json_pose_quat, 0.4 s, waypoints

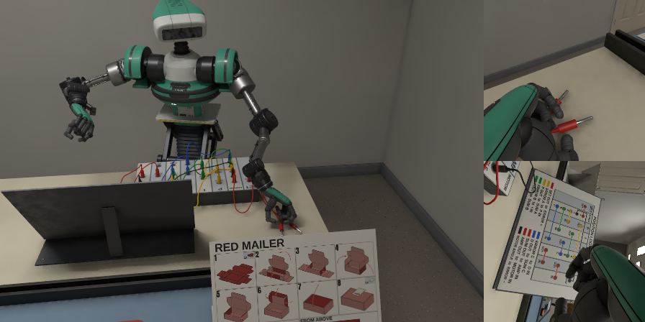R 591 -259 271, 76 -26 -60, 34 94 2, 18, tips 17 24 106, 17 70 108, 6 43 74, -10 40 66, -22 39 60. L 643 485 18, 50 1 -86, 12 -99 6, 14, tips 17 -27 106, 17 -68 108, 6 -43 74, -10 -40 66, -21 -39 60. Base. Camera 1843 513 924, -87 -12 -48, -14 99 0
{"right": {"position": [0.591, -0.259, 0.271], "rotation": [0.443, 0.157, 0.880, -0.070], "gripper": 0.018, "thumb": [0.017, 0.024, 0.106], "index": [0.017, 0.070, 0.108], "middle": [0.006, 0.043, 0.074], "ring": [-0.010, 0.040, 0.066], "little": [-0.022, 0.039, 0.060]}, "left": {"position": [0.643, 0.485, 0.018], "rotation": [0.014, 0.963, 0.065, 0.260], "gripper": 0.014, "thumb": [0.017, -0.027, 0.106], "index": [0.017, -0.068, 0.108], "middle": [0.006, -0.043, 0.074], "ring": [-0.010, -0.040, 0.066], "little": [-0.021, -0.039, 0.060]}, "base": [0.000, 0.000, 0.000]}

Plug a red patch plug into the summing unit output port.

{"right": {"position": [0.590, -0.259, 0.271], "little": [-0.021, 0.039, 0.059]}, "left": {"position": [0.645, 0.487, 0.000], "rotation": [0.019, 0.963, 0.067, 0.260], "thumb": [0.017, -0.026, 0.106], "little": [-0.021, -0.039, 0.059]}}
